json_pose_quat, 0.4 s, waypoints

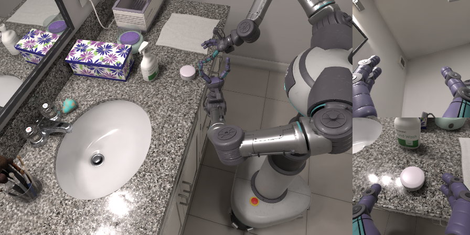R 399 -135 117, 80 18 -57, 21 -98 0, 70, tips 0 -41 96, 8 40 97, -8 40 97. L 336 9 223, 14 -23 96, -89 -45 2, 70, tips 0 41 95, 8 -41 97, -8 -40 97. Camera 240 588 803, 21 -52 -83, -95 -29 -6
{"right": {"position": [0.399, -0.135, 0.117], "rotation": [0.051, -0.880, -0.095, -0.462], "gripper": 0.070, "thumb": [0.000, -0.041, 0.096], "index": [0.008, 0.040, 0.097], "middle": [-0.008, 0.040, 0.097]}, "left": {"position": [0.336, 0.009, 0.223], "rotation": [0.518, 0.122, -0.062, 0.844], "gripper": 0.070, "thumb": [0.000, 0.041, 0.095], "index": [0.008, -0.041, 0.097], "middle": [-0.008, -0.040, 0.097]}}

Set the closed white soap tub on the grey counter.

{"done": true}
